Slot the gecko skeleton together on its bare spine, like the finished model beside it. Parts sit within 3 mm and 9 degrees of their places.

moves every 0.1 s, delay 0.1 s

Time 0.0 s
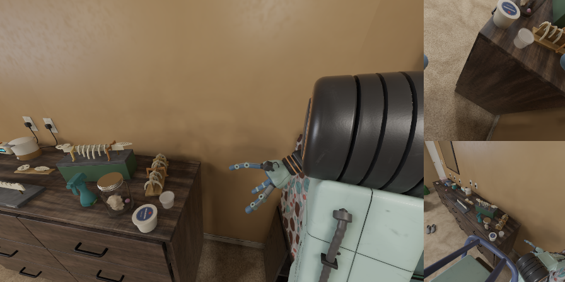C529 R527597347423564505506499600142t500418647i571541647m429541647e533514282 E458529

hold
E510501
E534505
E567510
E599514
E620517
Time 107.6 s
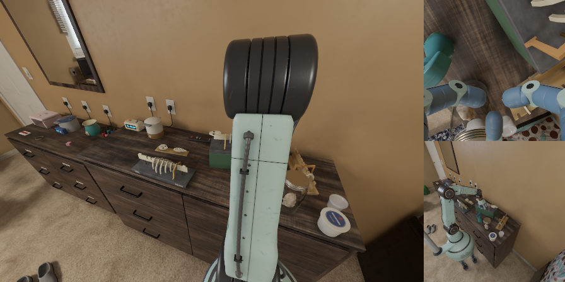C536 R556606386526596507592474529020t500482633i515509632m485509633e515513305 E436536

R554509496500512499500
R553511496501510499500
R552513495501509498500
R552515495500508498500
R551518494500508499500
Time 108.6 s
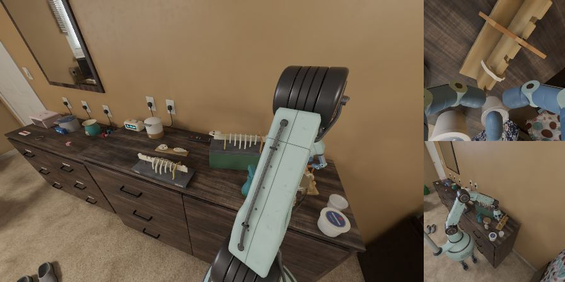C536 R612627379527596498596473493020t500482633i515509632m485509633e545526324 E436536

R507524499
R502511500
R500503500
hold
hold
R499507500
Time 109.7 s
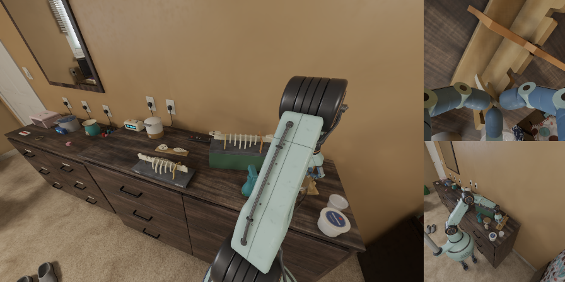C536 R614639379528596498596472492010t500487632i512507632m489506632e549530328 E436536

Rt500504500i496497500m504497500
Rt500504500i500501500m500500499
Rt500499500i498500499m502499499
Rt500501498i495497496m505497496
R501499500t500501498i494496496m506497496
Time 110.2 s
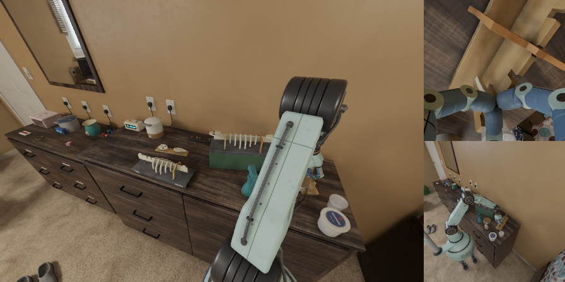C536 R614639379528596498596472492005t500492632i510506633m490505633e549530328 E436536

R500491500t500503498i493497496m507497496
R500481500i493497495m507498495
R499473501t500503499i492497495m508497495
R496470501500499500500i491497494m509497494
R482470502499497500500t500503498i490497493m510497493
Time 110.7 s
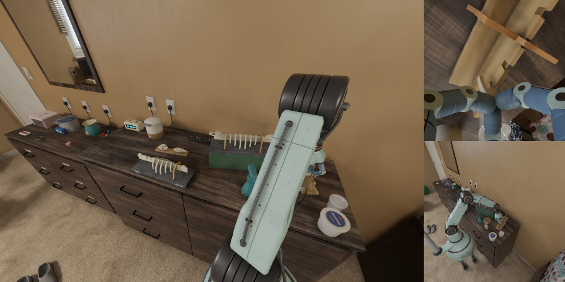C536 R614632379528596498596472492003t500493631i510504633m491504633e547528325 E436536

R467471504499494500500t500504498i490496493m510496493
R455476506499491501500
R450481507499490501500
R448483508500490501500
R448484508500491502500
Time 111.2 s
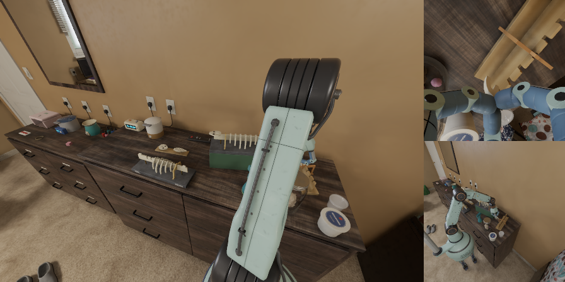C536 R596618381528596501596472504002t500494631i510503633m491503633e534520318 E436536

R448485507499491502500
R447486507499490501500
R447487508499490501500
R447489508499490502500
R446490508499490502500
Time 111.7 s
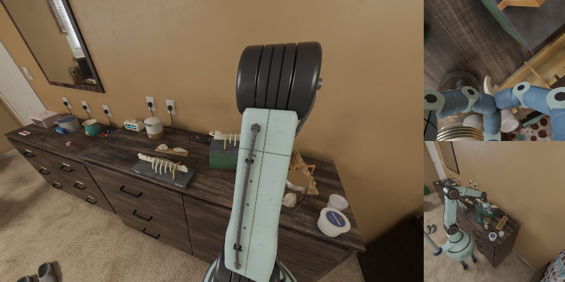C536 R567610385527596505594473522002t500494631i510503633m491503633e520514310 E436536

R445492508500490502500
R445494507499490502500
R445495507499490501500
R445497508500490501500
R445499508500490502500
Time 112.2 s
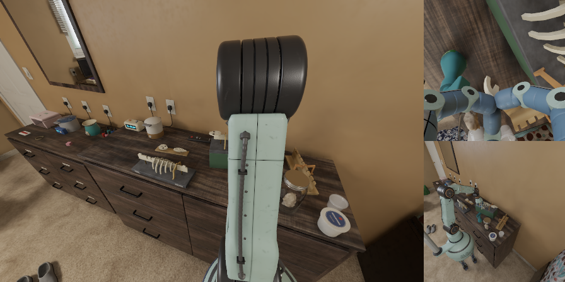C536 R537606390524597508588475540002t500494631i510503633m491503633e512513305 E436536

R445501508499490502500
R445502509499490502500
R445503509499491501500
R445504508500491501500
R445506508500490502500
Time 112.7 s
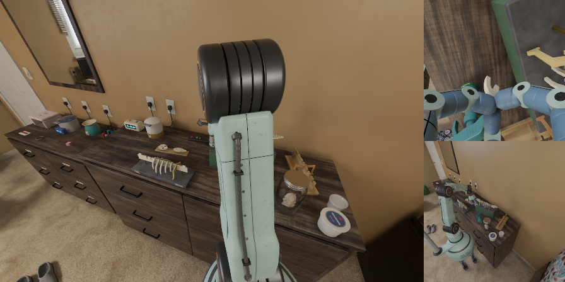C536 R507606394521597511580477556002t500494631i510503633m491503633e505514307 E436536

R445507508499489502500
R445508508499489502500
R446508508500489502500
R447509508500489501500
R447510507499489501500
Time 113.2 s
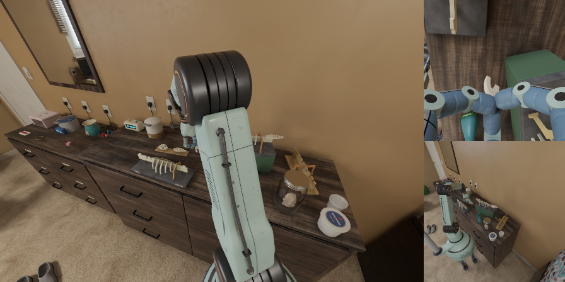C536 R477610398516598514568479571002t500494631i510503633m491503633e496518314 E436536

R446511508499490502500
R446511508500490502500
R446511508500489502500
R446510507500490502500
R446510508500490501500
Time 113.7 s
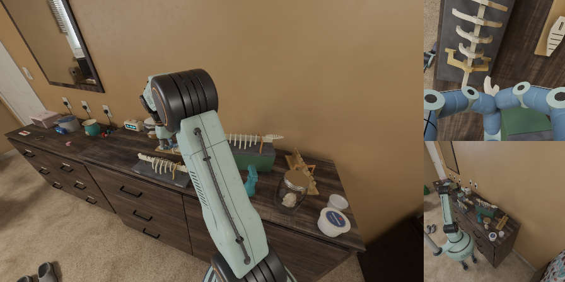C536 R448615402512598515553481583002t500494631i510503633m491503633e483527323 E436536

R447511508500490501500
R451513507499489502500
R458515506499490502500
R470521504500494501500
R482524503
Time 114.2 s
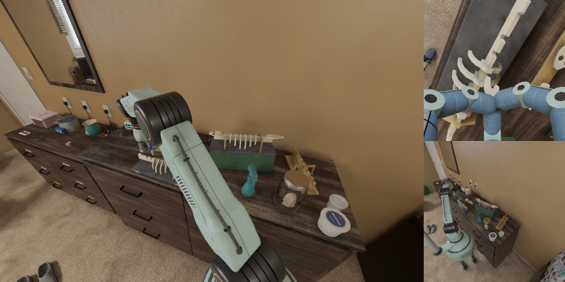C536 R420622406507598516536483592002t500494631i510503633m491503633e469541331 E436536

R492516501
hold
R501501500
hold
hold
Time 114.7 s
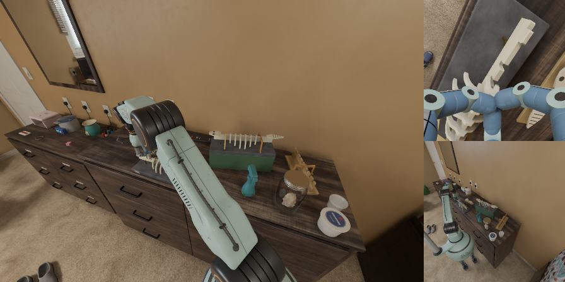C536 R415628407507598516535483592002t500494631i510503633m491503633e466546333 E436536

hold
R501499500496500502500
R501500501491499503500
R501501502489499504500
R500501501489499504500
